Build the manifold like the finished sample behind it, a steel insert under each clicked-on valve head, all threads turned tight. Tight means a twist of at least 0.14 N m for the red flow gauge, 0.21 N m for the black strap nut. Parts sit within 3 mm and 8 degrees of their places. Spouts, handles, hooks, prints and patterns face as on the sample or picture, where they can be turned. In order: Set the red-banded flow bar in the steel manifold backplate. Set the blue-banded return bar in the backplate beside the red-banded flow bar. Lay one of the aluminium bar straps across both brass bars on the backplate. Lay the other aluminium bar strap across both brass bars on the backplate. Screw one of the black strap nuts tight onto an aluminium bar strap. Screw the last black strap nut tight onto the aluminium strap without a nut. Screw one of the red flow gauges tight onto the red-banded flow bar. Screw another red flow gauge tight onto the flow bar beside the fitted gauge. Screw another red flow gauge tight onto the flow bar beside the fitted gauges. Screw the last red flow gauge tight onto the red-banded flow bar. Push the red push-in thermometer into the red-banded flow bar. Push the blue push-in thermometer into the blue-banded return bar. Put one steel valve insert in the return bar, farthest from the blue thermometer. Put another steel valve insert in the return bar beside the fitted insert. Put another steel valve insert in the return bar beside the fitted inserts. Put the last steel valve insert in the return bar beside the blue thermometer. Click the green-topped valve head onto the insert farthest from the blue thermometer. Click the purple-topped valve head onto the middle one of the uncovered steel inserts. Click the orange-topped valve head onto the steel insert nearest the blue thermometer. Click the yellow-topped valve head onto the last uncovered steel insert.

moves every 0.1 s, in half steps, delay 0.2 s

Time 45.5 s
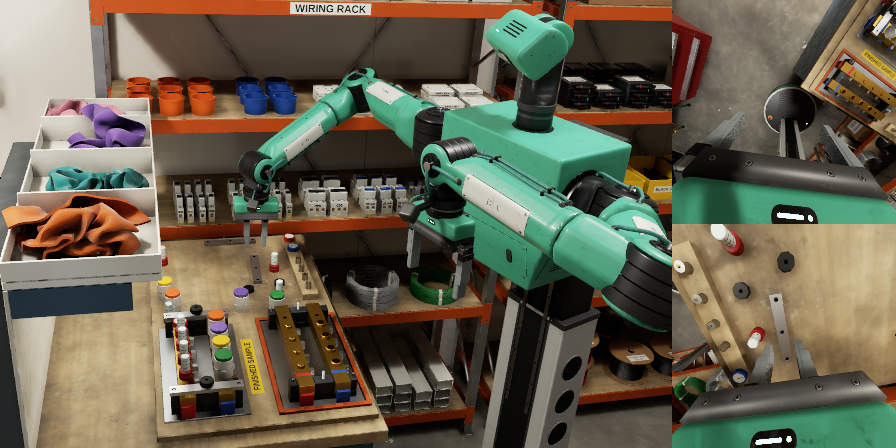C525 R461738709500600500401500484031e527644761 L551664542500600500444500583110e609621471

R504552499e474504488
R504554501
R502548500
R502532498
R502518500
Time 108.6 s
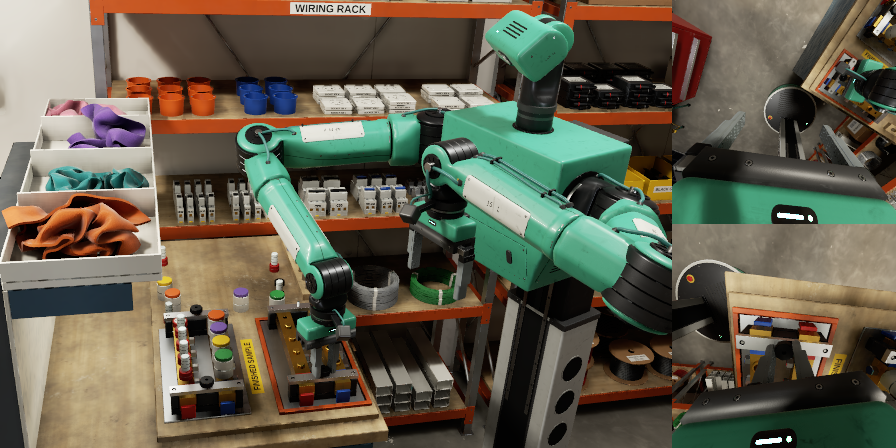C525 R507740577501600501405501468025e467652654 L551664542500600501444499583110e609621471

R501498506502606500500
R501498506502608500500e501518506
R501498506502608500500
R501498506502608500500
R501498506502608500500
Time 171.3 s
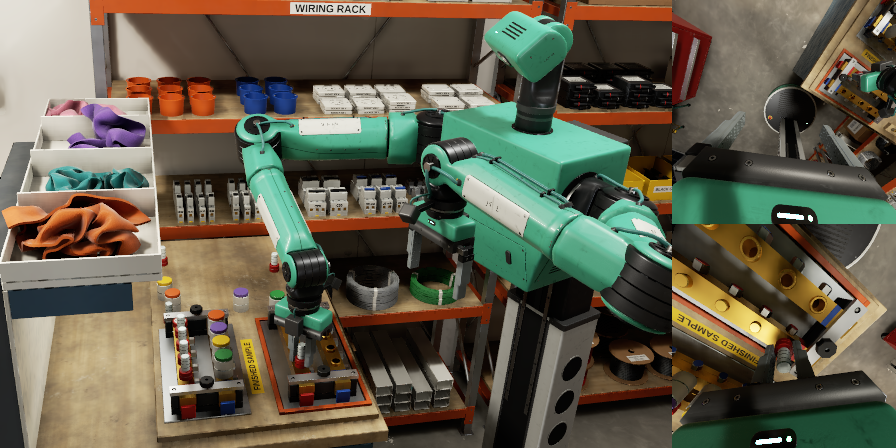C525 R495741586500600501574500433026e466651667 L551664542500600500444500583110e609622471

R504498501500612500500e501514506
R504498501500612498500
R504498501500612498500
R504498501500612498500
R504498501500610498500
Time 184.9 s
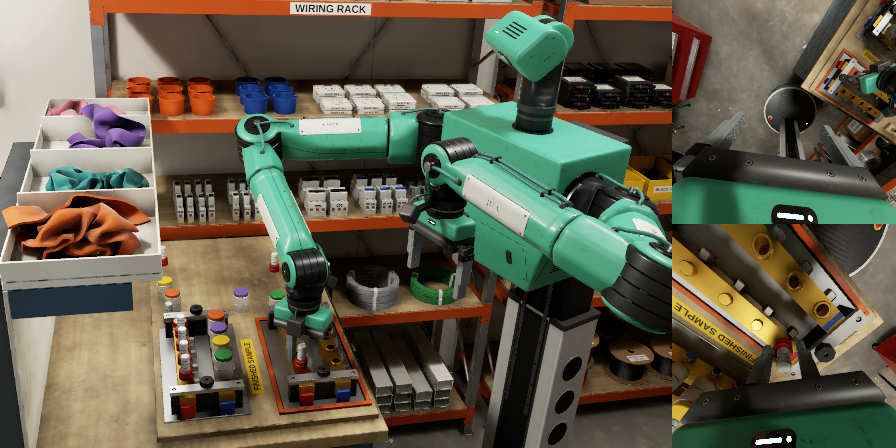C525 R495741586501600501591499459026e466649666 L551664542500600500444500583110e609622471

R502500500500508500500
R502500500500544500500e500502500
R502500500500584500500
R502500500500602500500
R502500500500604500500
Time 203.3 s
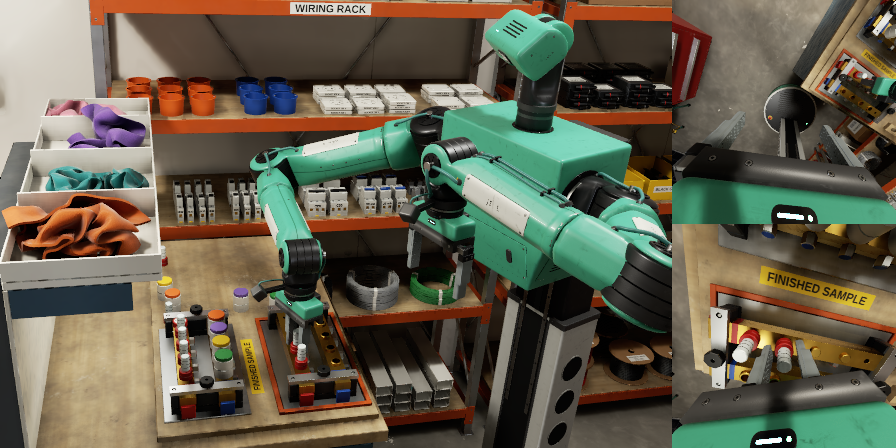C525 R492741598500600501425500566034e473675688 L551664542500600500444500583110e609621471

R504498501500390500500e489472492
R502498500498388500500
R502498500498390500500
R502498502500390500500
R502498502500390500500
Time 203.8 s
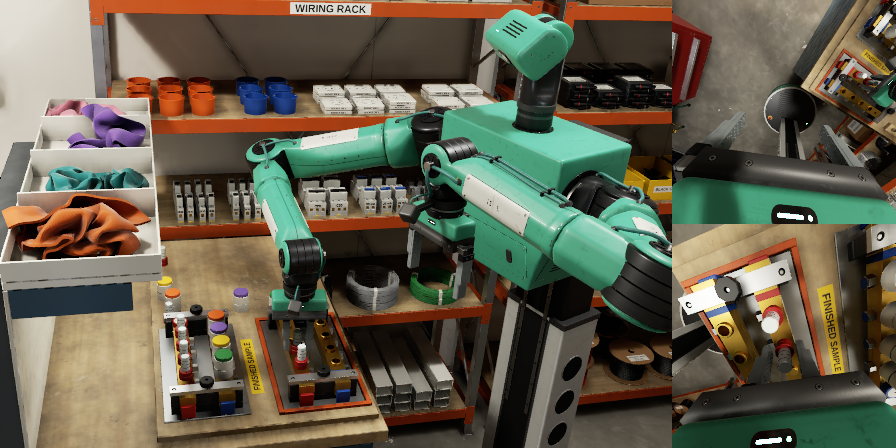C525 R492741598501600500405501470034e471669687 L551664542500600500444500583110e609621471

R502498500500390500500
R502500500500390500500
R502498500500388502500e493478491
R502498502500388502500
R502498502500388500500
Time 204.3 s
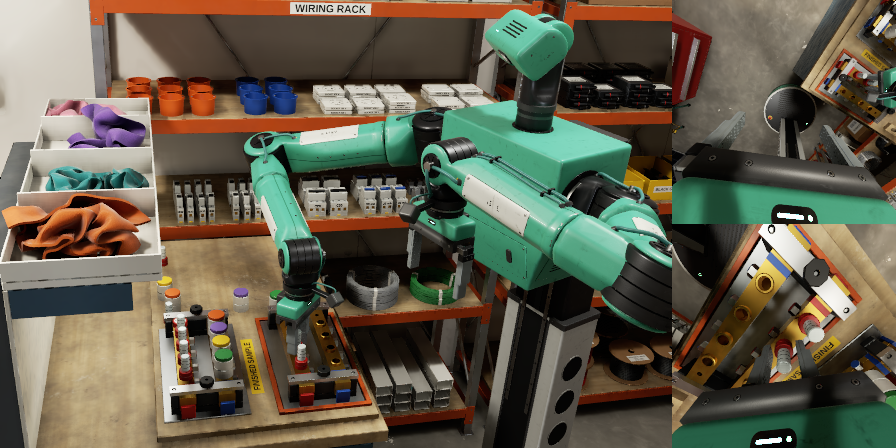C525 R492741598501600501466501406034e470666685 L551664542500600500444500583110e609621471

R502498502500390500500
R502498500500390500500
R502498500500390500500e494476489
R502498500500388500500
R502498502500390500500
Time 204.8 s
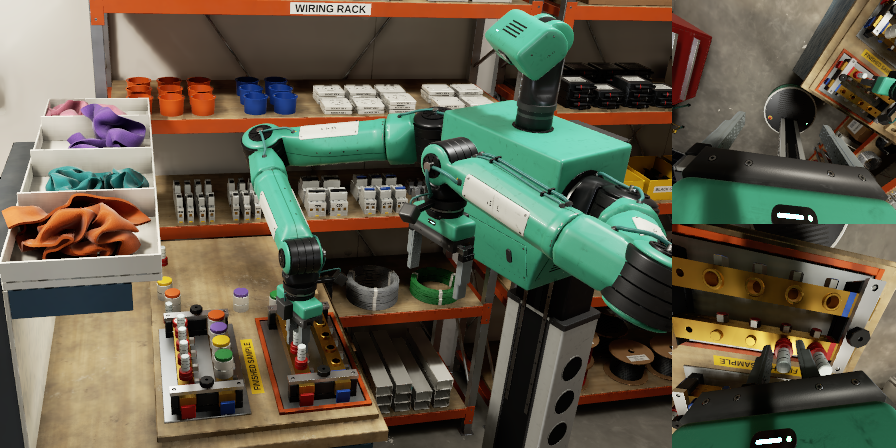C525 R492741598501600501571500430034e468659683 L551664542500600500444500583110e609621471

R502500502500396500500
R502498502500436500500
R502498500500476500500
hold
R502498500500500500466
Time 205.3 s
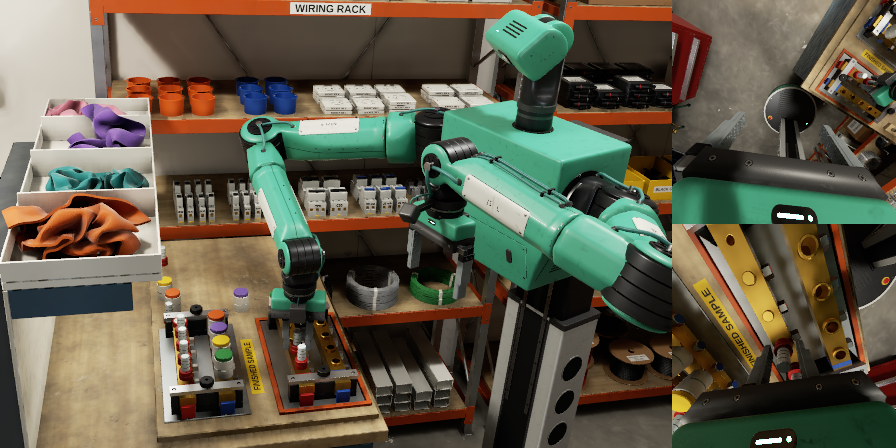C525 R492741598501600501600499502034e467656682 L551664542500600500444500583110e609621471

hold
hold
hold
R504498503500508500500
R504498503500546500500
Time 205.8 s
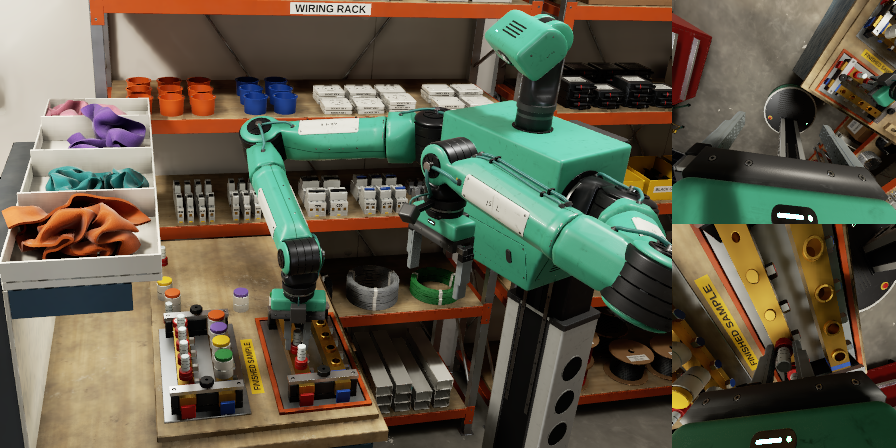C525 R492740598501600501600499502025e467656682 L551664542500600500444500583110e609621471

R504498501500586500500
R504498501500606500500e502512502
R504498501500612500500
R504498501500612500500
R504498501500614500500
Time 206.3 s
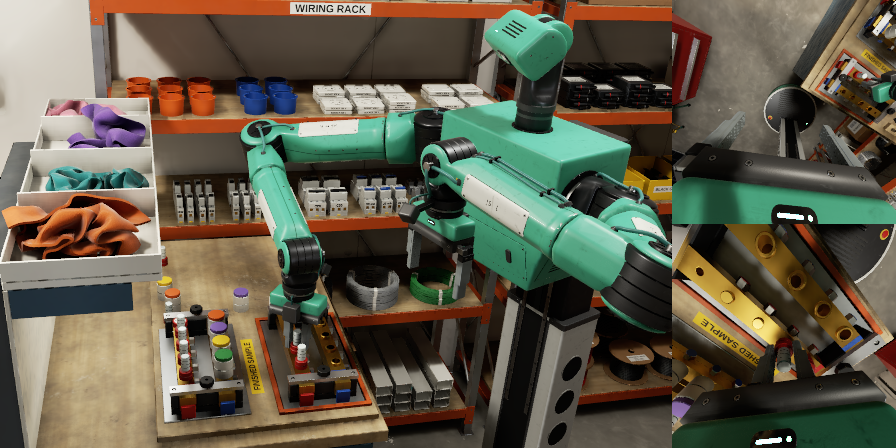C525 R492741598501600500583500443025e468658683 L551664542500600500444500583110e609621471

R504498501500612500500
R504498501500612500500
R504498501500614498500e504516503
R504498501500612498500
R504498501500612498500
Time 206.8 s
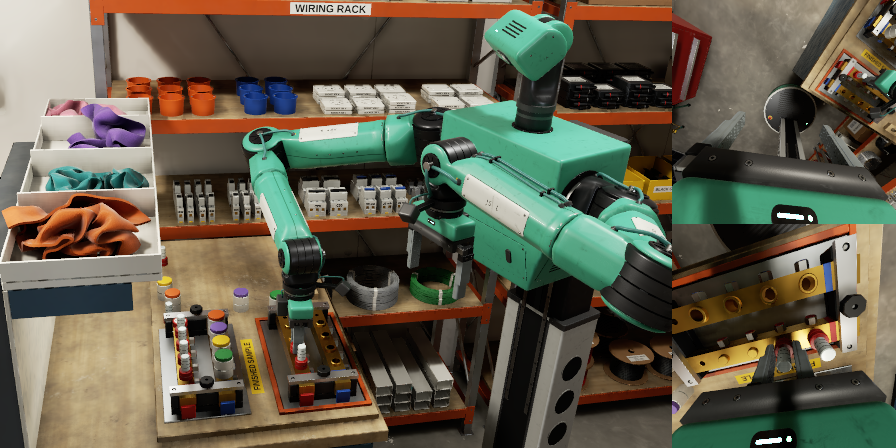C525 R492741598500600500494500400025e469664685 L551664542500600500444500583110e609621471

R504498501500612498500
R504498501500612498500
R504498501500612498500
R504498501500612498500
R504498499500612498500e506518501
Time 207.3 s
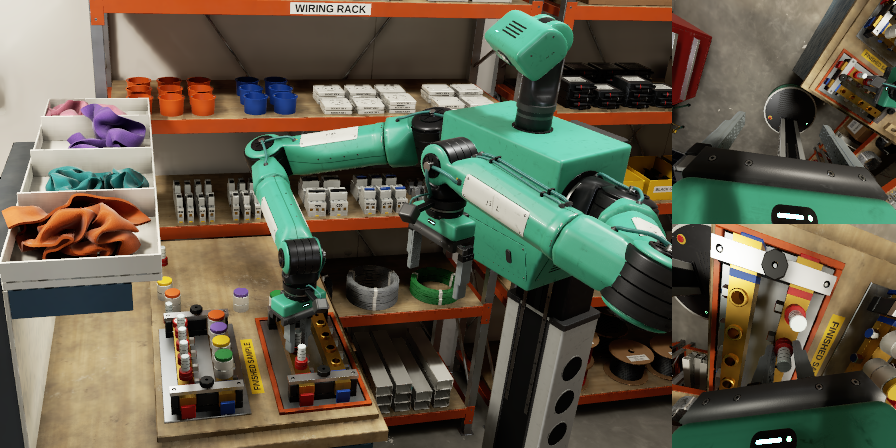C525 R492741598500600500417500445025e470669687 L551664542500600500444500583110e609621471

R504498499500612498500
R504498499500612498500
R504498499498612498500
R504498501498610498500e508520503
R504498501498610498500
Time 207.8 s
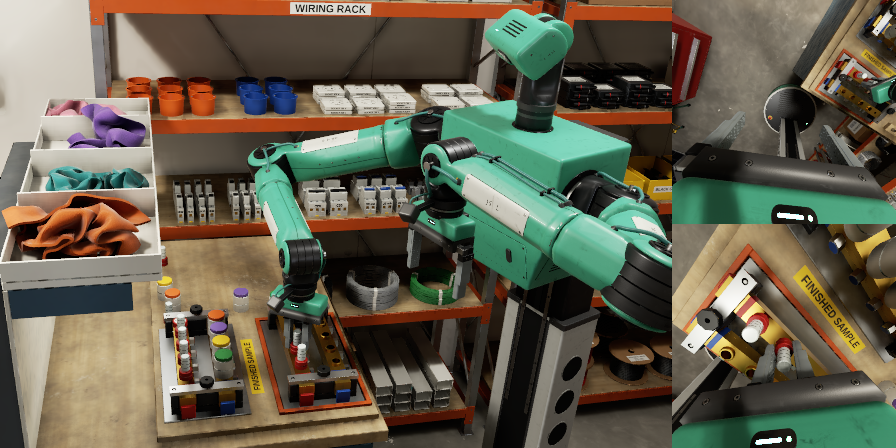C525 R492741598500600501415499553025e473676688 L551664542500600500444500583110e609621471

R502498500498610498500
R502498498498612498500
R502498498498612500500
R502498500498610500500e510522501
R502498500498612500500
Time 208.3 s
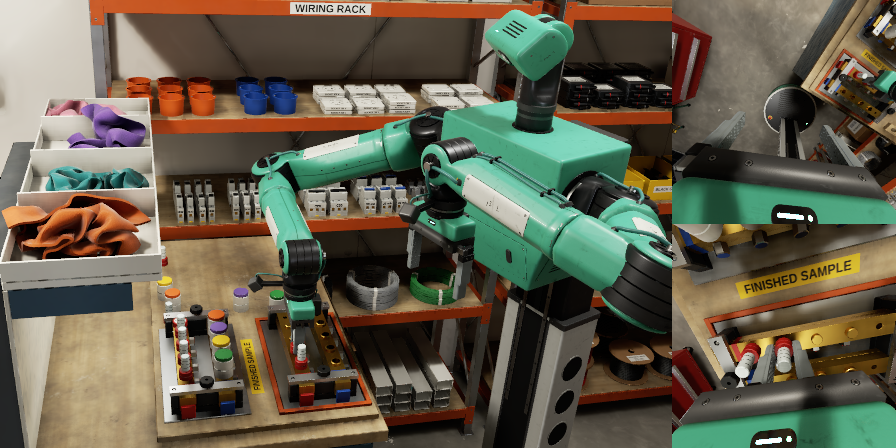C525 R492741598500600501501499600025e476682689 L551664542500600500444500583110e609621471

R502498500498612500500
R502498500498604500500
R502498500498564500500
R502498500498524500500
hold
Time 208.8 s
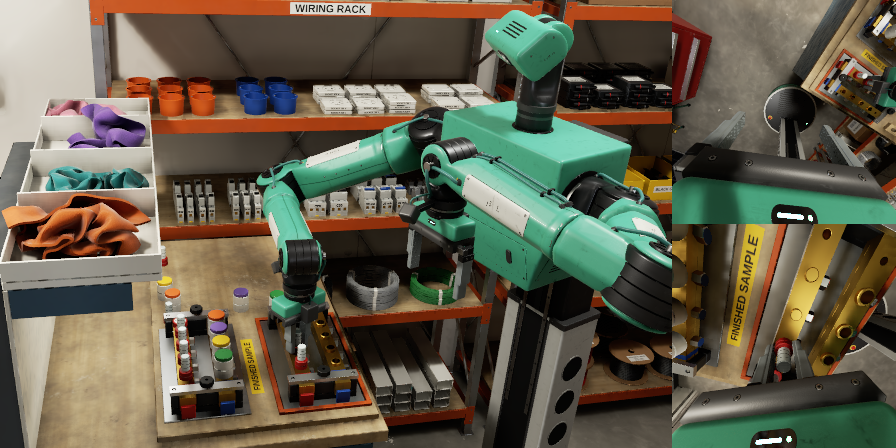C525 R492741598501600501579499561025e478688689 L551664542500600500444500583110e609621471

hold
R502498500500500500510
R502498500500500500509
hold
hold
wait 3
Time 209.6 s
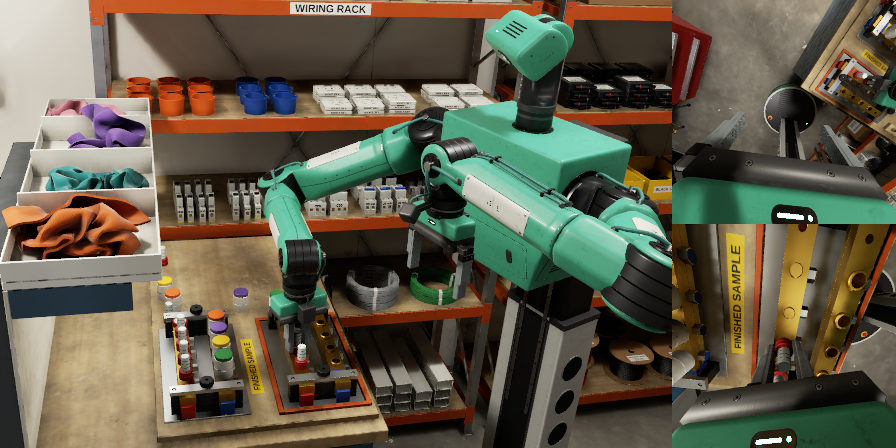C525 R492741598501600501585499552025e479688689 L551664542500600500444500583110e609621471

hold
R502498500500492500500
R502498500500454500500
R502498502500414502500e486474498
R502498502500394502500
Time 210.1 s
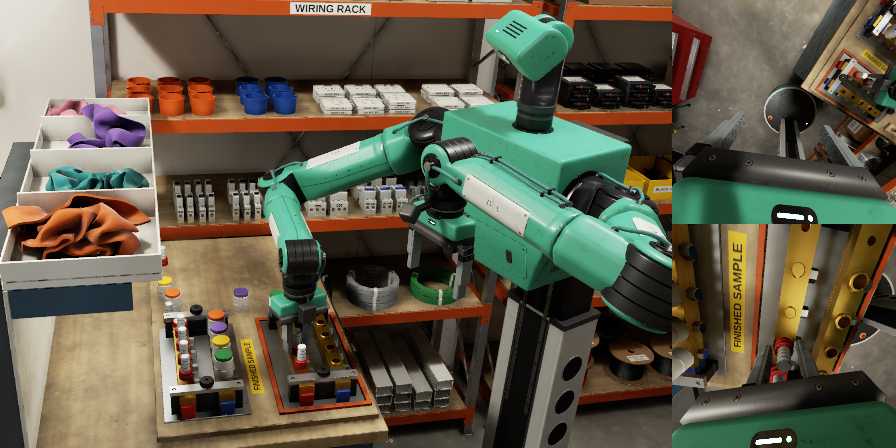C525 R492741598501600501582499557034e479688689 L551664542500600500444500583110e609621471

R502498500500390500500
R502498500500388500500
R502498502498388500500
R502498502500390500500e488472496
R502498502500390500500
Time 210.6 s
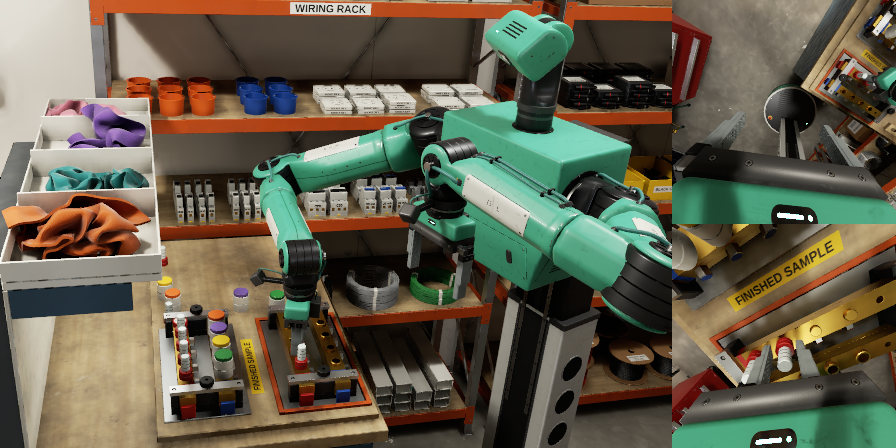C525 R492741598500600501497499600034e475682689 L551664542500600500444500583110e609621471

R502498500500390500500
R502500500500390500500
R502498500498388500500
R504498501498388500500e491476495
R502496502500390502500
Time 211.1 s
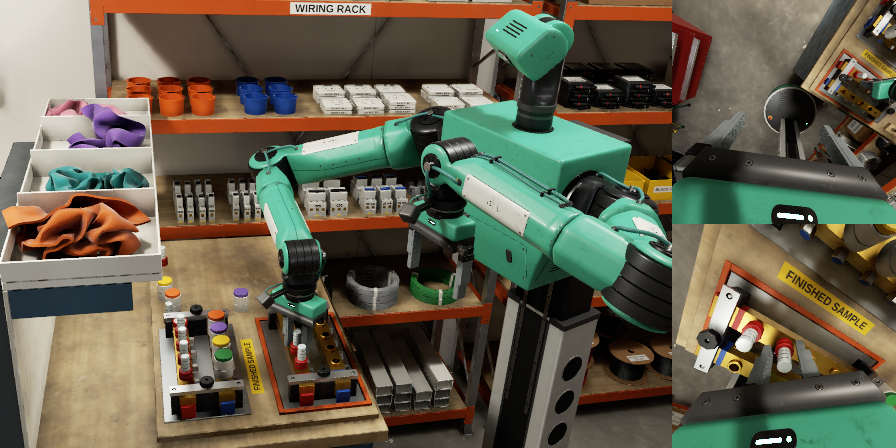C525 R492741598501600501408501540034e473674688 L551664542500600500444500583110e609621471

R502496500500390502500
R502498500500390500500
R502498500500390500500
R502498502500388500500e493478493
R502498502500390500500
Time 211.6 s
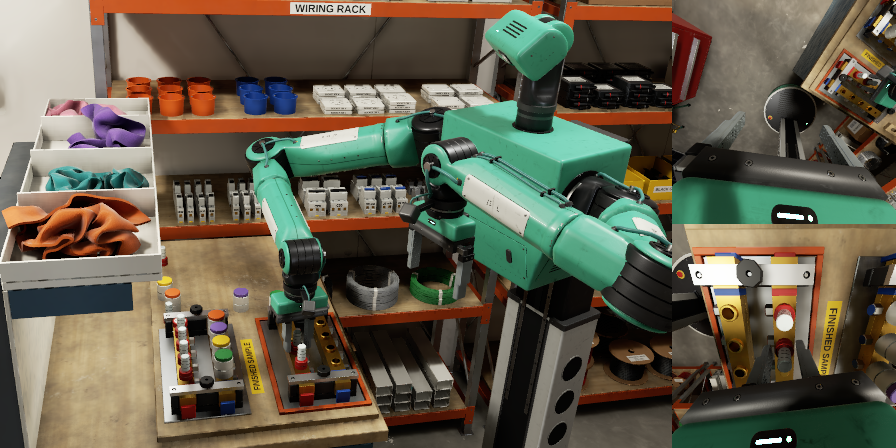C525 R492741598500600501413501451034e471670687 L551664542500600500444500583110e609621471

R502498500500388500500
R502498500500388500500e493478491
R502498502500390500500
R502498500500390500500
R502498500500388500500
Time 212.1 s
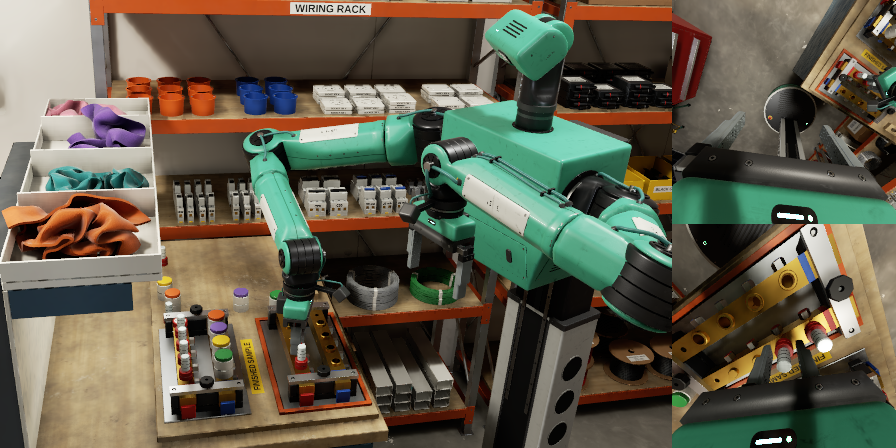C525 R492741598501600501507501400034e469663685 L551664542500600500444500583110e609621471

R502498500500388500500
R502498502500388500500e495480491
R502498502498390500500
R502498502500390500500
R502498502500398502500e496480489
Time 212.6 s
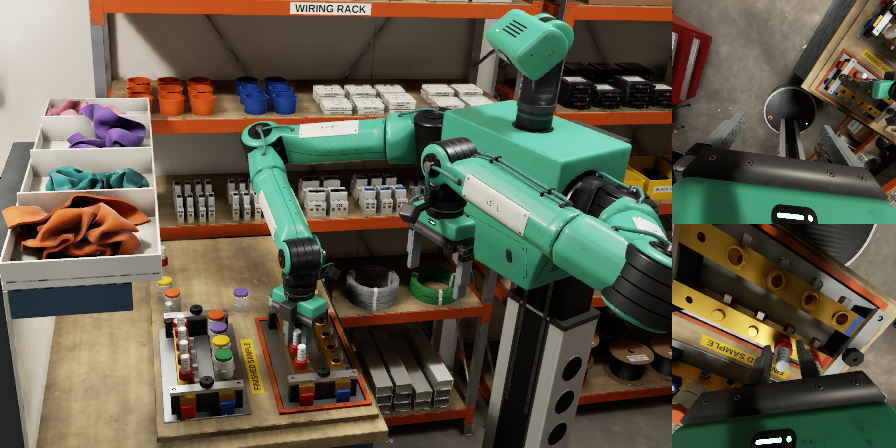C525 R492741598501600500589499455034e468658683 L551664542500600500444500583110e609621471

R502498500500434500500
hold
hold
R502498502500500502466
hold
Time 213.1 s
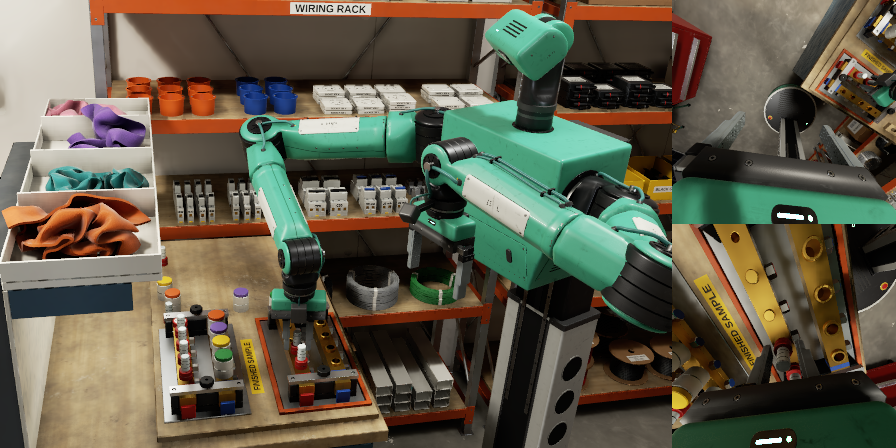C525 R492740598501600501600499503034e467655682 L551664542500600500444500583110e609621471

hold
hold
R504498501500508500500
R504500501500546500500
R504500501500588500500
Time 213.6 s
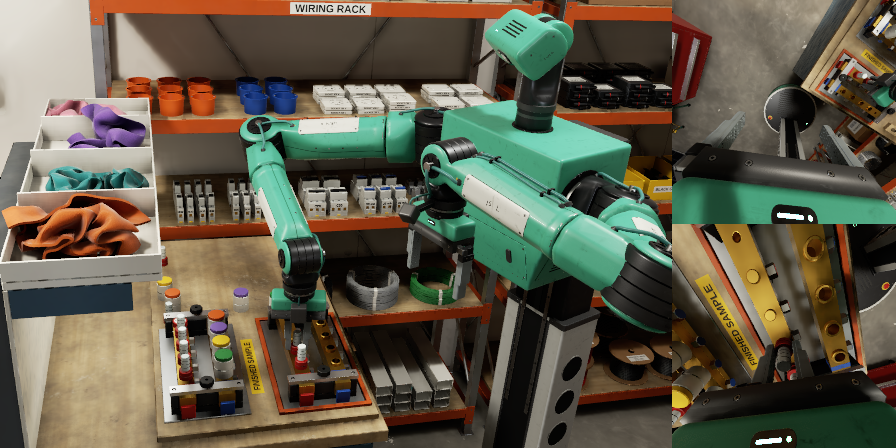C525 R492740598500600501600500502025e467655682 L551664542500600500444500583110e609621471

R504500501500608500500
R504500501500612500500e503520505
R504500501500612498500
R504500501500612498500
R504500501500612500500e503518505
